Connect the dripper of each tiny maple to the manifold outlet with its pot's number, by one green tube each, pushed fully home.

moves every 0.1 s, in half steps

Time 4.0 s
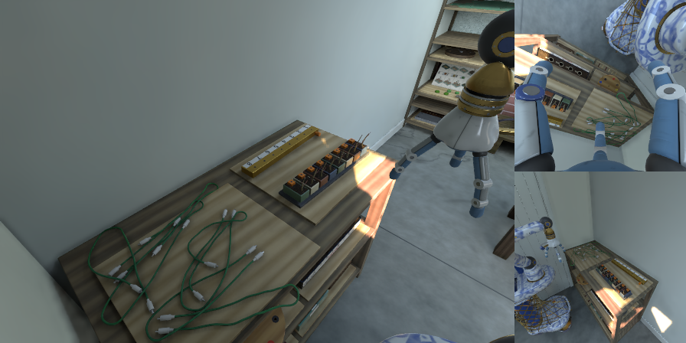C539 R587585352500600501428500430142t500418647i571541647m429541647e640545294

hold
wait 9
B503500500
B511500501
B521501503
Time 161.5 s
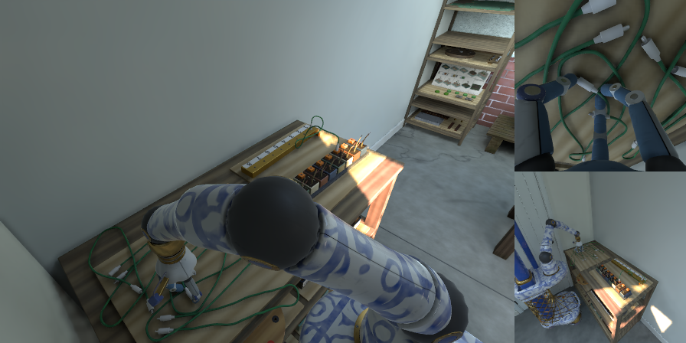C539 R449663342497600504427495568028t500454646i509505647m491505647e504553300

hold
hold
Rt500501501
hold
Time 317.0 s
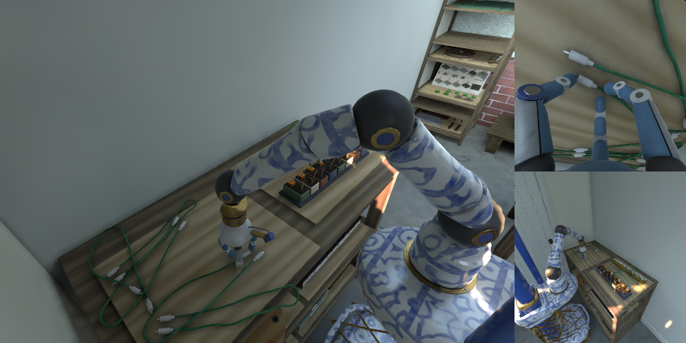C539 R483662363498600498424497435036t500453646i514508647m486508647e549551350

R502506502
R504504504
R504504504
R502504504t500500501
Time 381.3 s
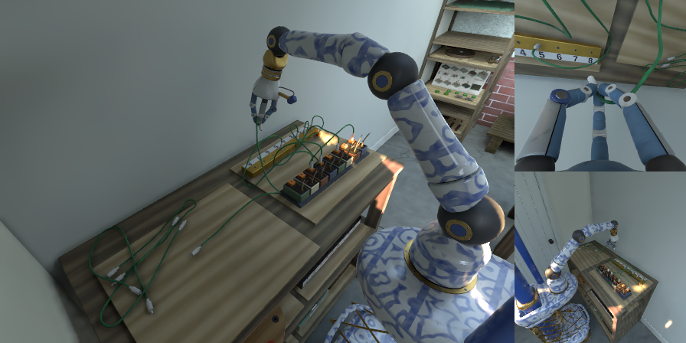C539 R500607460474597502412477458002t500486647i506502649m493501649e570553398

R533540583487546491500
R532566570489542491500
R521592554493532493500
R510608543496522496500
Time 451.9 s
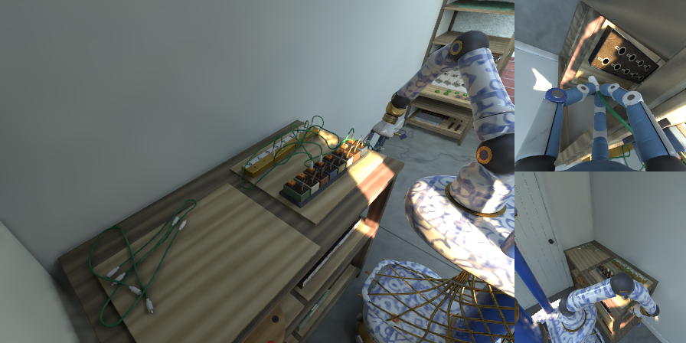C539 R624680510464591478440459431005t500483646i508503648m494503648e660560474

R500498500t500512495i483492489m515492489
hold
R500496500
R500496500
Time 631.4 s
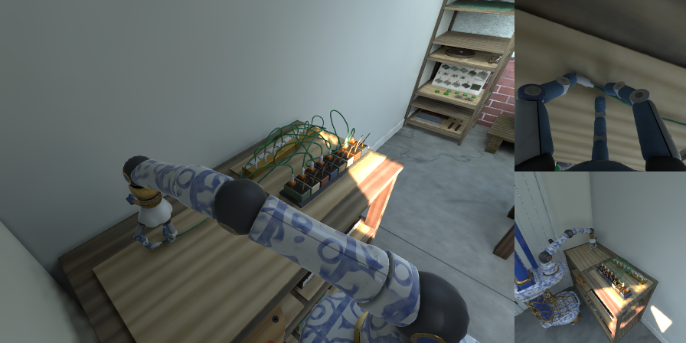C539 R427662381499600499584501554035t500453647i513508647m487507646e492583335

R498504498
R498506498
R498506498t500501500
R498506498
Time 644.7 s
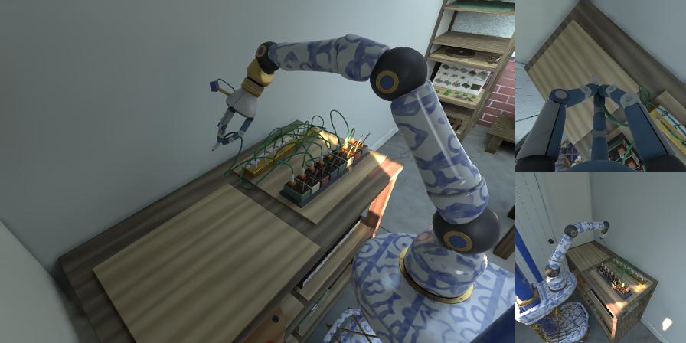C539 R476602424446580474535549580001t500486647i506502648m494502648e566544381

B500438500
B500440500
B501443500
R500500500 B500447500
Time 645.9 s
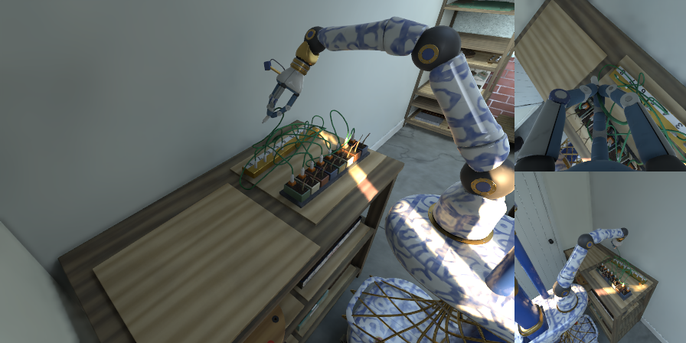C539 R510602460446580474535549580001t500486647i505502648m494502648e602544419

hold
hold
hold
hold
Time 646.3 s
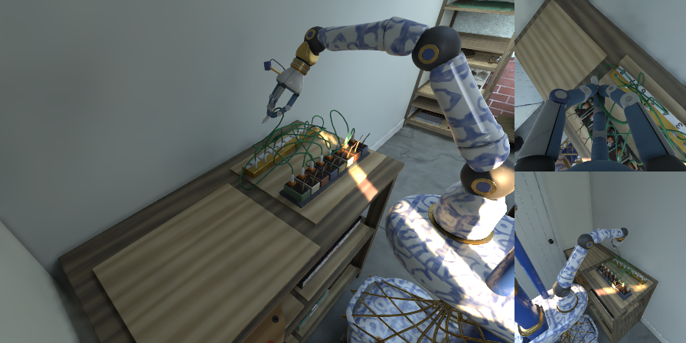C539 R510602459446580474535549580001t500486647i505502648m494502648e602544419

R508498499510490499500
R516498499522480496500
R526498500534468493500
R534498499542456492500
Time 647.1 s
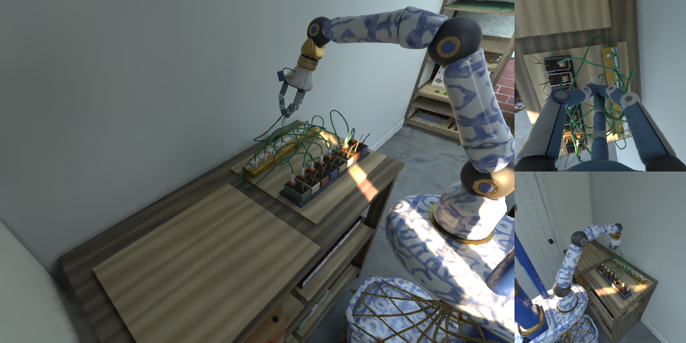C539 R522602460465593493486502599001t500487647i505502648m494502648e606539412

R542500498542436476500
R540504499538438475500m518491488
R536512499532444475500
R530520499524452478500
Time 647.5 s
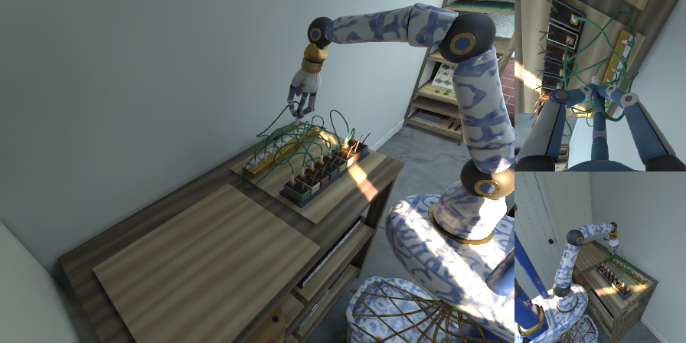C539 R532604460483598510439482577001t500487647i505502648m494502648e608536407

R522522500517468483500
R512516501509484489500
R504510500504492496500t500510495i485492490m516492490
R502506500t500508496i487493492m514493492
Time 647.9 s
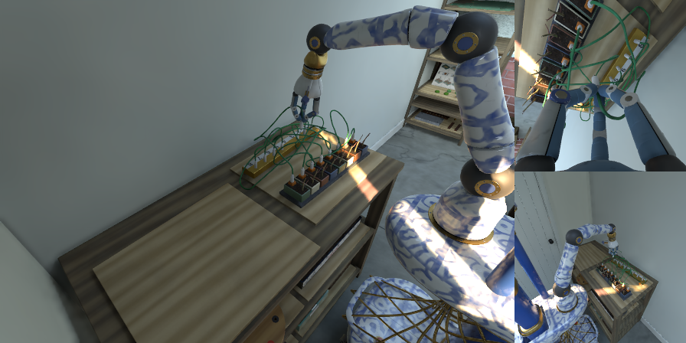C539 R534607460488598514429481567001t500487647i505502648m494502648e609536405

R502502500
hold
R500500500
hold
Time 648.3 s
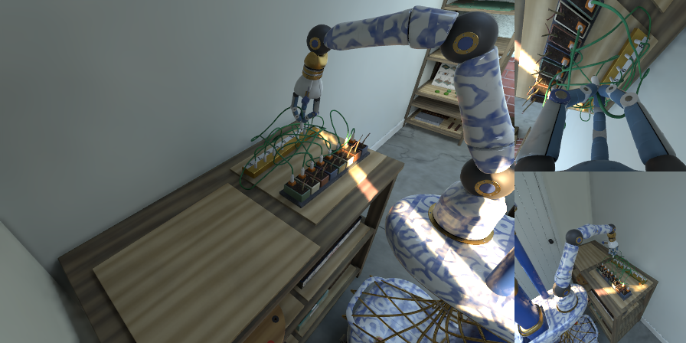C539 R534607460488598514429482568001t500486647i505502648m494502648e609535405

hold
hold
hold
hold
hold
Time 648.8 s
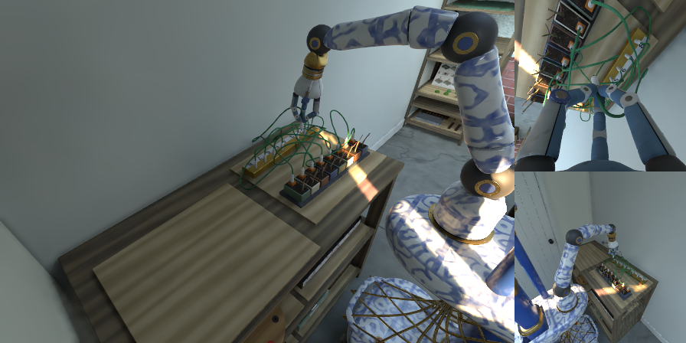C539 R534607460488598514429482568001t500486647i505502648m494502648e609535406

hold
hold
R496500520
R490500543502500498500
R482500572
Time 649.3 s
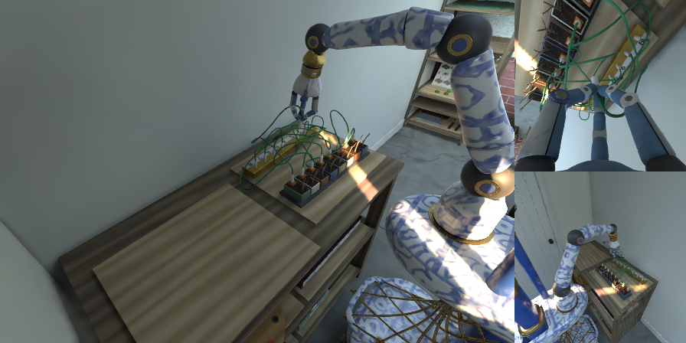C539 R533607465488598514428482568001t500486647i505502648m494502648e606537408

R478500592
R473502609502500500500
R471508613t500510495i485492490m516492490
R474522599502500500500t500512495i483491489m518491489
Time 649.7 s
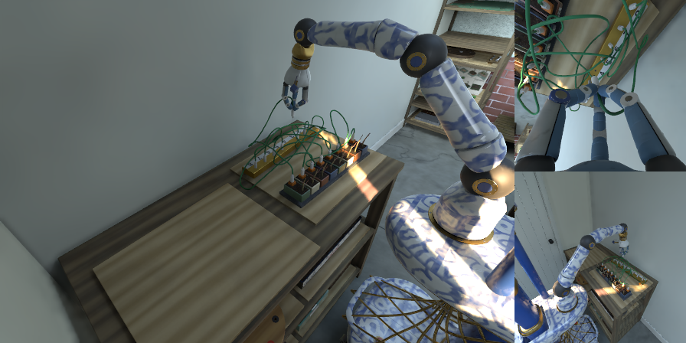C539 R528608486489598514428482568001t500486647i505502648m494502648e596551423

R481532580502500498500t500512494m518491488
R486530551i483491488
R492524527504500500500
R497512510t500510495i485492490m516492490
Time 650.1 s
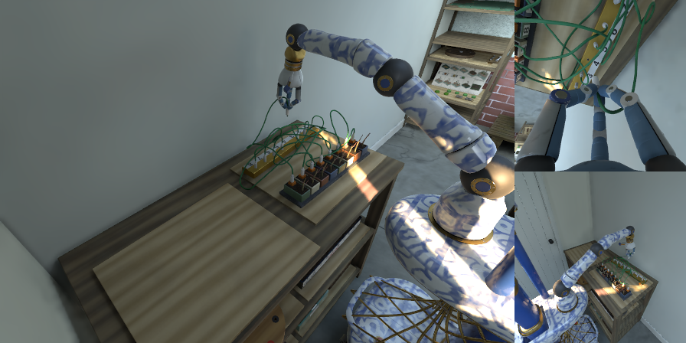C539 R525614498491598515428483568001t500487647i505502648m494502648e589566433

R498504504t500508496i487493492m514493492
R498502502
hold
hold
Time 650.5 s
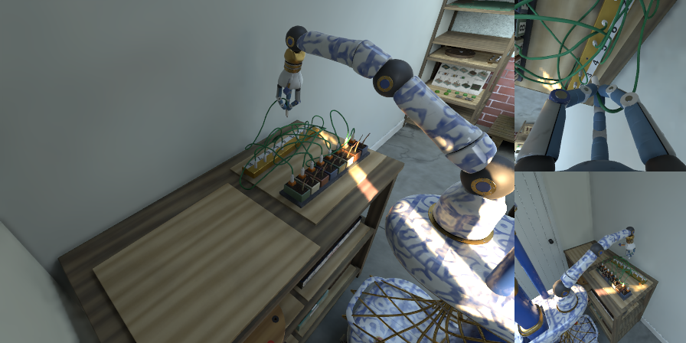C539 R525615499491598516428482567001t500486647i505502648m494502648e589566433

hold
R504516506
R507536509
R509554513
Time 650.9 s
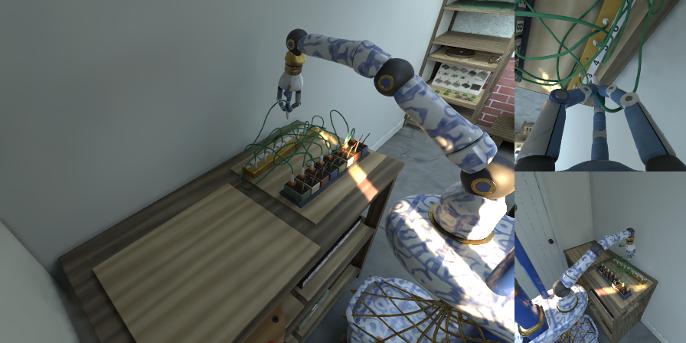C539 R526617499491598516428482567001t500486647i505502648m494502648e590565433

R509564511
R507568509t500509496i486493491m515493491
R504570506t500510495i484492490m516492490
R504570504t500509496i486493491m515493491
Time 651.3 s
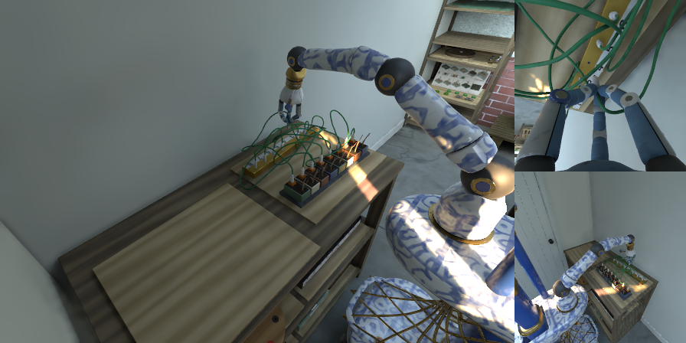C539 R527633502491598516428482567001t500486647i505502648m494502648e590566434

R506564503t500510495i484492490m516492490
R506544503t500511494i483491489m518491488
R504526502t500509496i487493492m514493491
R504514500
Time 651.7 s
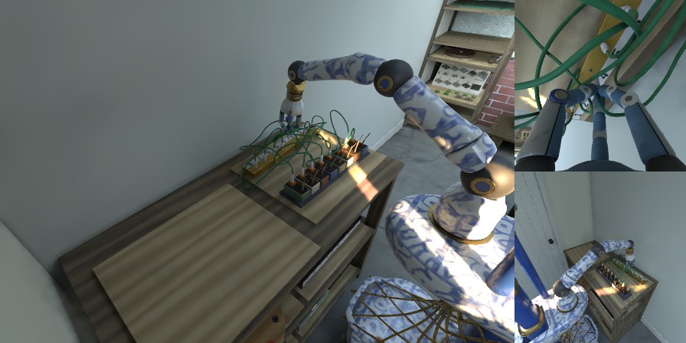C539 R528643502491598516428482567001t500486647i505502648m494502648e590567434

R502508500
hold
hold
hold
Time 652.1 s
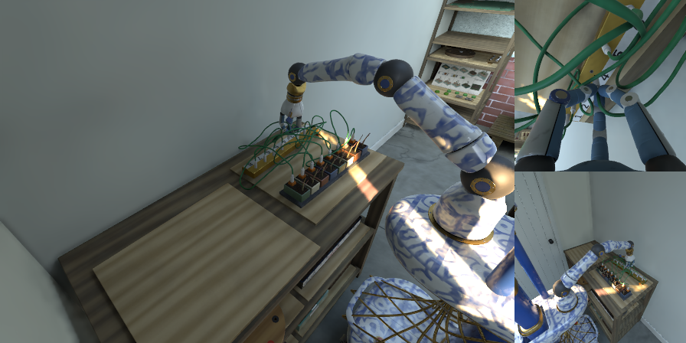C539 R529644502490598516428482567001t500486647i505502648m494502648e590567434

R504510496500498498500
R507520491502498496500
R505516494
R504506496
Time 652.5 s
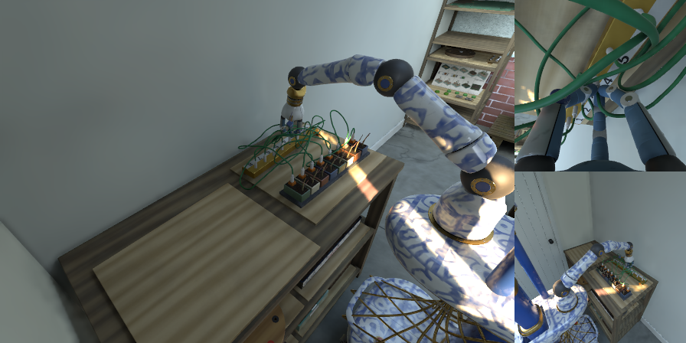C539 R529647501492598517427483567001t500486647i505502648m494502648e590566434

hold
hold
hold
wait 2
R500504502
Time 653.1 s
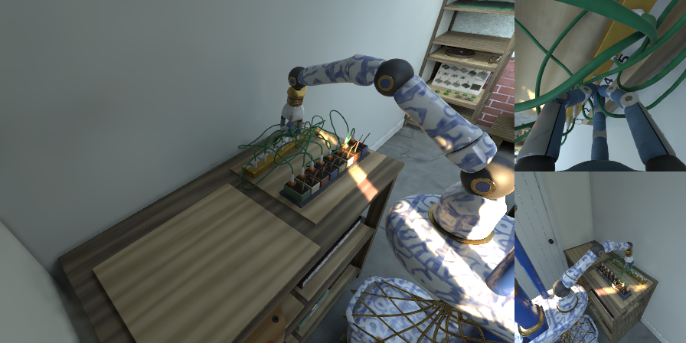C539 R530647501492598517427483567001t500486647i505502648m494502648e590566433

R500510504500500498500
R500508504
R500504502
R502504502
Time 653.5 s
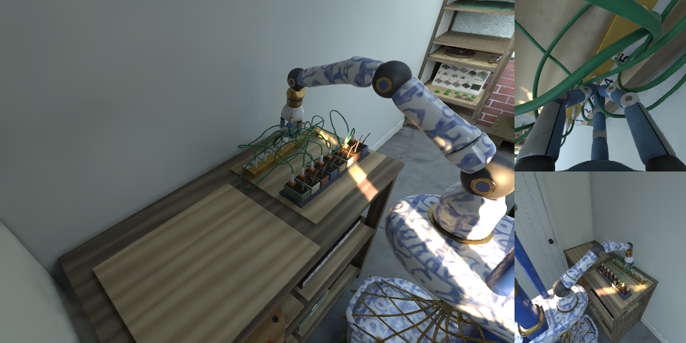C539 R530648501493598517427484567001t500486647i505502648m494502648e589567434

R502508504
R501508506
R500510504i485492491m516492491
R502512500494500499500t500511495i484491490m517492489
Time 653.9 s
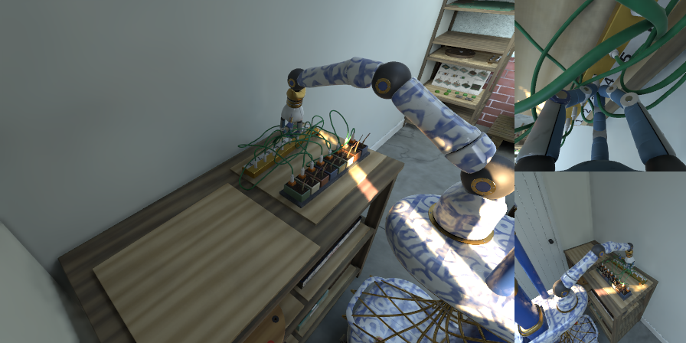C539 R530649502493598517427483567001t500487647i505503648m494502648e589568435

R502516498486500497500t500512494i483490488m518491488
R502518496482500496500m518490488
R501518494482500496500i483490489
R501516494488500497500
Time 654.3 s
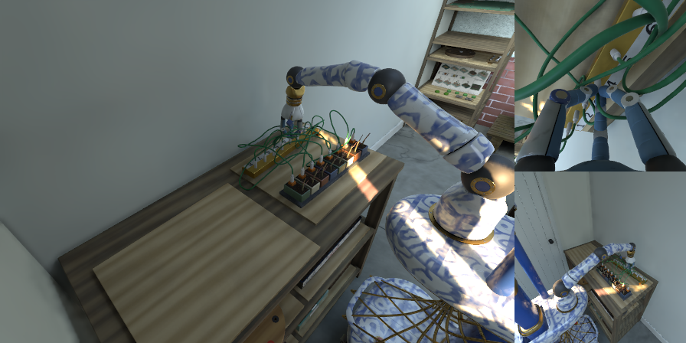C539 R530649501495600507427492568000t500488646i505503647m495504648e588575439

R500518496492500497500
R500516496
hold
hold
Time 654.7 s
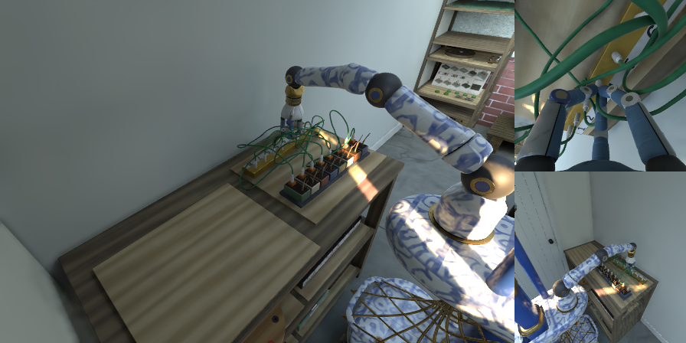C539 R531650501497600504427495568000t500487646i505503647m496504648e588577440

hold
hold
R496518500
R494522501
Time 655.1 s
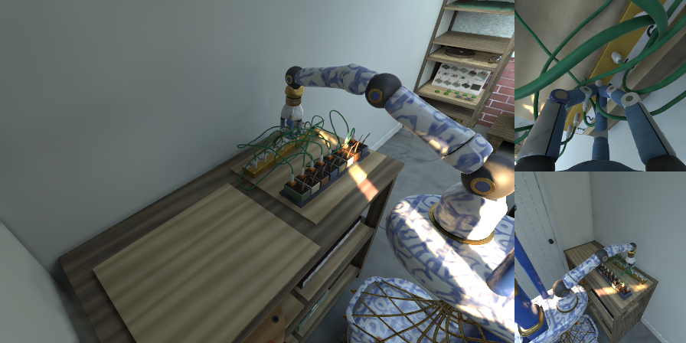C539 R530650501496600504427495568000t500487646i505503647m496504648e588578440

R494526499
R498532498
R498534500
R498532500
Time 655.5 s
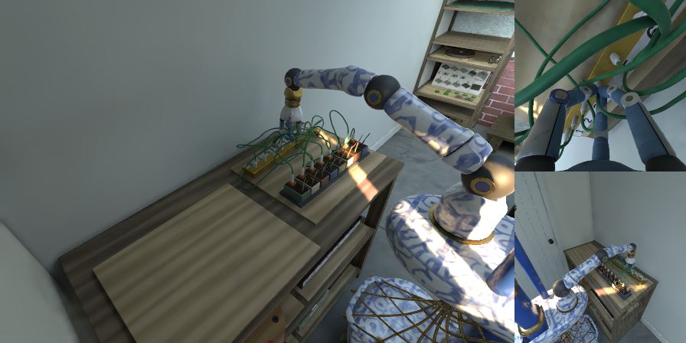C539 R530652501496600504427495568000t500487646i505503647m496505648e587579440

R500528498
hold
hold
R500512500
R500498498
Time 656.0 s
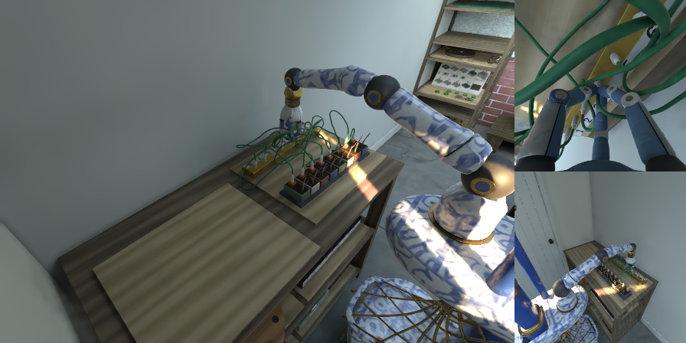C539 R530652501497600503427495568000t500487646i505502647m497505648e587579440

R500494498
R502494498
hold
hold
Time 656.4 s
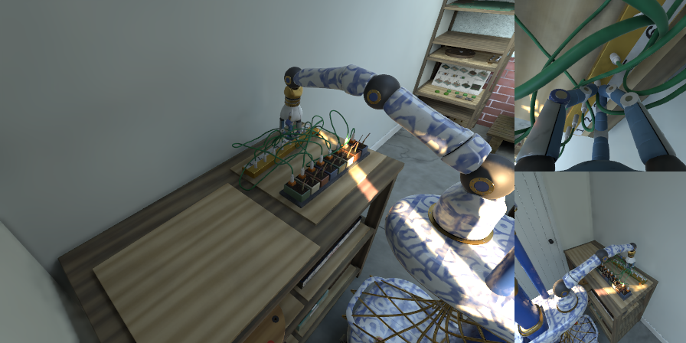C539 R530651501497600503427496568000t500487647i505502648m497504648e587578440

hold
hold
hold
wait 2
R500500500i483491489m515489489
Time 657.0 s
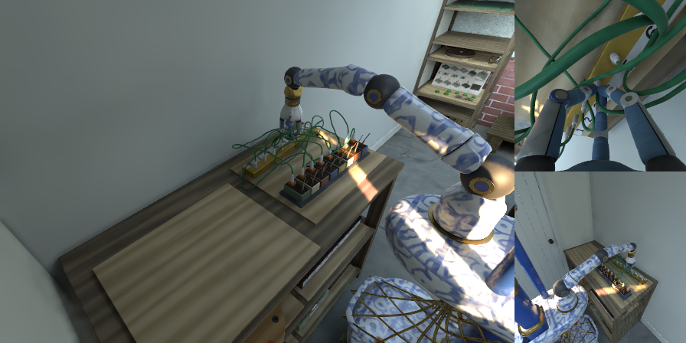C539 R530651501497600503427496568000t500487647i505502648m496504648e588578440

R500502500t500504496i492496493m506494493
Rt500491499i509507498m489504498
Rt500482500i521513499m477511499
R502494498t500481501i524515500m475512500
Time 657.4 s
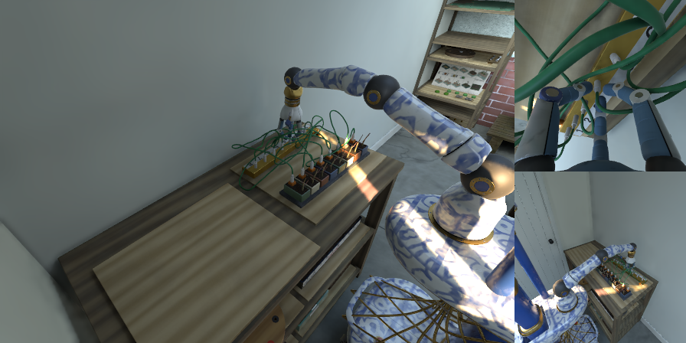C539 R530651501497600503427496568026t500474646i516510646m484510646e587579440

R500488500t500485501i517510501m477512500
R500470500t500491500i510506500m485508499
R502448500i506503500m497502500
R506420496m503499501
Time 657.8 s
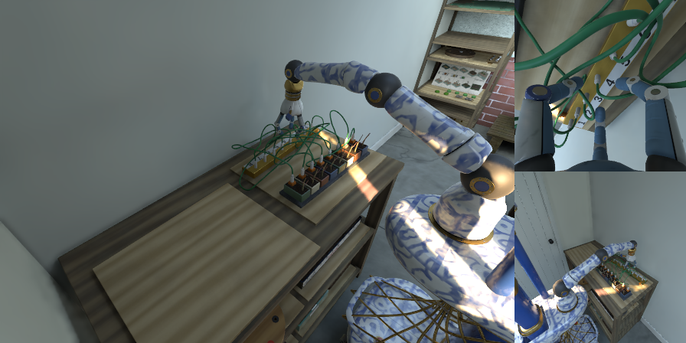C539 R530643501497600503427496568056t500463646i530518646m468518646e588577440

R509400491t500503500i500500501
R515388483t500504501i498499501m503498501
R522384476t500504500i497498500
R526386470500494500500
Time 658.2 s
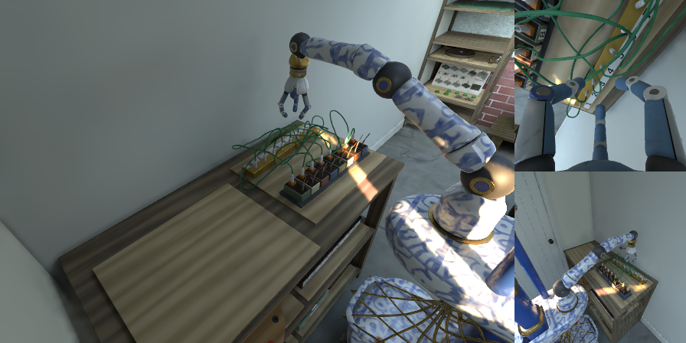C539 R534619497496600503427495568050t500467647i529517647m472516647e591569437

R527394466500488498500
R525414464500480498500
R523438460498472498500
R537462445498466496500
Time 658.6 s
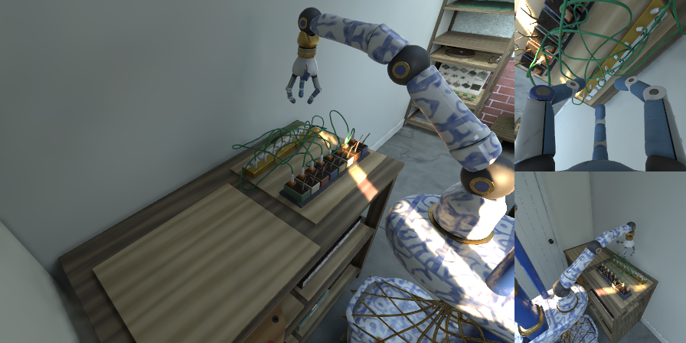C539 R539603489497600503416496554049t500467646i528516646m472516647e596557431

R556484425498464496500
R567494412500462498500
R567498410498462498500
R565502412498462496500
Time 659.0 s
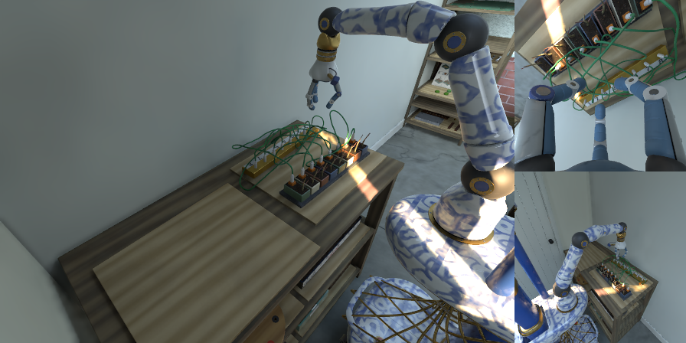C539 R552601471497600502404497529049t500467646i528516646m472516647e611538415

R565502414498464496500
R567504412498464496500
R565508412496464496500
R561520417496464496500
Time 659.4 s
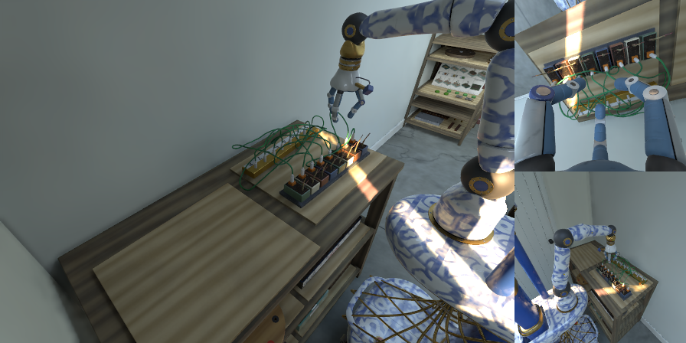C539 R564602454498600502400498506049t500467646i528516646m472516647e625529399

R561530419498466496500
R560546421498470496500
R556562427498474498500
R549570438498478498500
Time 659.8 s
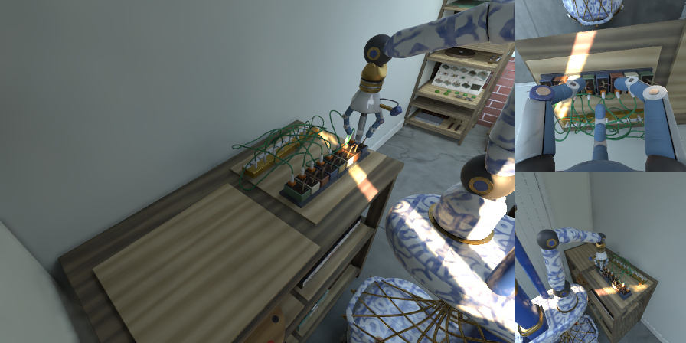C539 R577612438499600501401499483049t500467646i528516646m472516647e636526386

R542568448498480498500
R529554461498486498500
R518534476498492500500
R511516489
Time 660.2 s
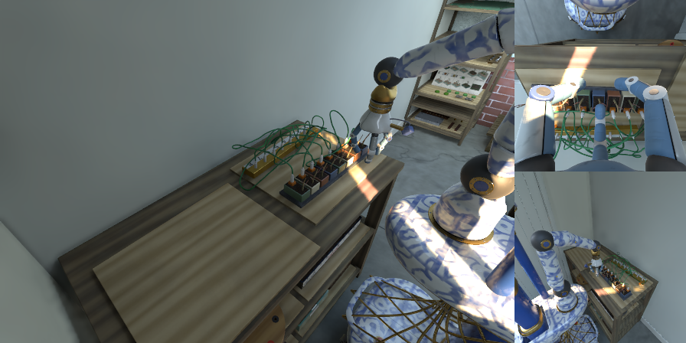C539 R584624429499600500404499472049t500467646i528516646m472516647e640526382

hold
R500500500
hold
hold
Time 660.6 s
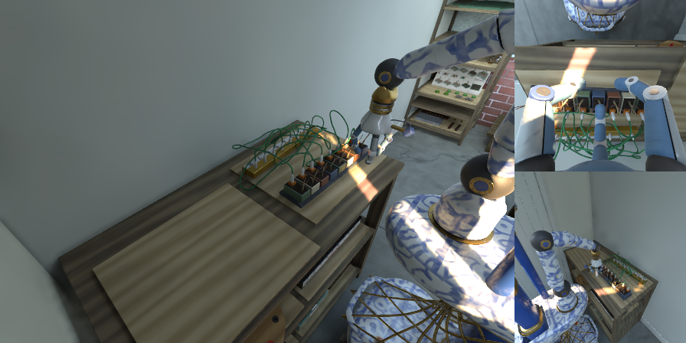C539 R584624429500600500404499472049t500467646i528516646m472516647e640526382

hold
hold
hold
hold
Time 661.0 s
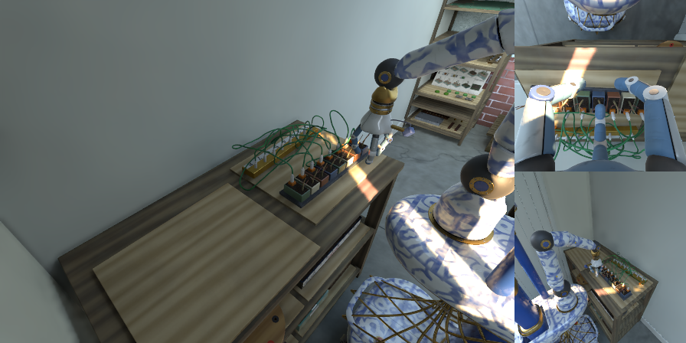C539 R584624429500600500404499472049t500467646i528516646m472516647e640526382

hold
hold
hold
hold
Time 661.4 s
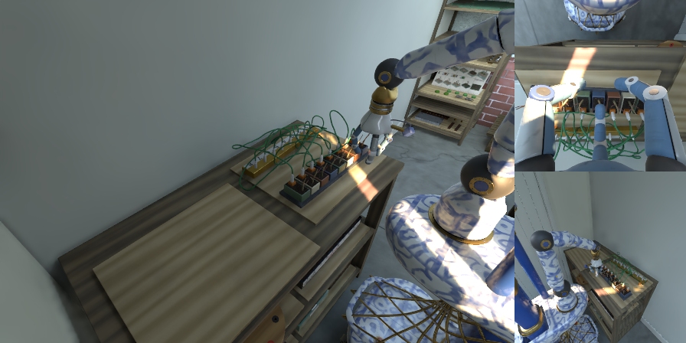C539 R584624429500600500404499472049t500467646i528516646m472516647e640526382

done
